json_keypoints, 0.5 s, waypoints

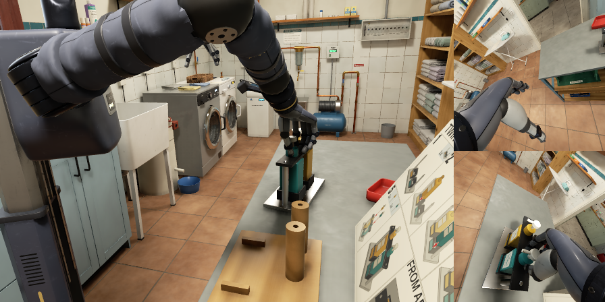R 567 -96 151, 1 0 -100, 83 56 0, 21, tips 7 28 123, 22 65 126, 4 63 125, -13 58 122, -28 61 109. L 418 447 346, 0 0 -100, -100 0 0, 96, tips 15 12 123, 21 -106 124, 4 -106 125, -13 -107 122, -28 -104 102. Base. Camera 250 -839 425, 18 93 -32, 98 -21 -5
{"right": {"points": [566.3, -96.0, 270.9, 550.0, -107.6, 150.9, 583.8, -84.6, 151.0], "thumb": [7.1, 28.2, 123.2], "index": [22.0, 65.1, 125.7], "middle": [4.2, 63.2, 124.6], "ring": [-13.0, 58.5, 121.6], "little": [-28.0, 60.5, 109.1]}, "left": {"points": [417.5, 446.6, 466.0, 359.5, 446.6, 346.0, 475.5, 446.5, 346.0], "thumb": [15.0, 12.0, 123.1], "index": [21.1, -105.6, 124.2], "middle": [4.0, -106.2, 125.3], "ring": [-12.6, -106.9, 121.5], "little": [-28.2, -104.4, 102.2]}, "base": [0.0, 0.0, 0.000]}

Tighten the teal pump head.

{"right": {"points": [566.8, -95.8, 271.9, 548.1, -109.0, 151.8, 586.5, -83.4, 151.9], "thumb": [7.0, 24.6, 123.3], "index": [21.7, 68.7, 126.0], "middle": [4.2, 66.6, 125.2], "ring": [-13.0, 61.5, 121.6], "little": [-28.0, 63.5, 109.1]}, "left": {"points": [417.7, 446.3, 466.1, 359.7, 446.3, 346.1, 475.7, 446.2, 346.1]}}
